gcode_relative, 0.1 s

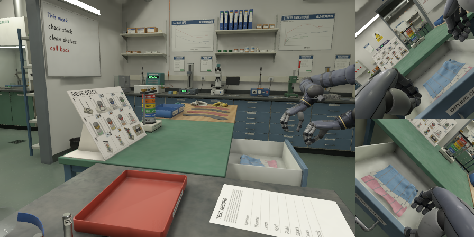R 428 -101 877, 0 0 -100, 98 21 0, 41, tips 15 19 124, 21 74 125, 4 74 125, -12 75 121, -27 77 109. L 396 108 864, 40 -6 -92, -90 15 -40, 0, tips 14 -44 123, 20 -52 125, 4 -49 125, -12 -51 122, -28 -53 109. Base. Camera 683 1253 1150, 26 -95 -18, -96 -26 1

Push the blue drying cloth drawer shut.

T1 G91 G1 X0.0 Y0.0 Z0.0 A0.0 B0.0 C0.0 S40.9
T2 G91 G1 X-4.8 Y0.4 Z-3.6 A-0.4 B-2.0 C0.2 S0.0
T2 M100 (thumb) -0.3 3.2 0.7
T2 M100 (index) 0.0 -1.6 0.4
